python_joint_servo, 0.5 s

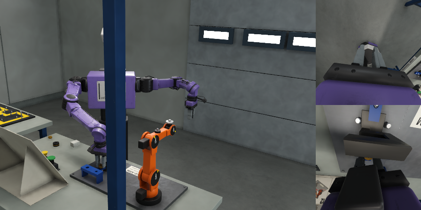R joints 82 6 76 49 -60 -88 -89, 609 -43 58, 0 0 -100, 37 93 0, 27. L joints 97 128 90 123 -50 -119 -89, 246 550 215, 0 -1 -100, 82 -57 1, 26. Torso joints 746. Base. Camera 2165 109 925, -95 10 -31, 10 99 3
right.servo_j([1.438, 0.097, 1.331, 0.856, -1.048, -1.540, -1.546])
right.gripper.move(0.027)
left.servo_j([1.686, 2.230, 1.577, 2.146, -0.865, -2.081, -1.559])
left.gripper.move(0.026)
torso.move(0.746)
base.move(0.000, 0.000, 0.000)

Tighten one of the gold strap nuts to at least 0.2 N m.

right.servo_j([1.504, 0.083, 1.188, 0.868, -0.943, -1.457, -0.296])
right.gripper.move(0.016)
left.servo_j([1.688, 2.232, 1.572, 2.148, -0.870, -2.078, -1.561])
torso.move(0.747)
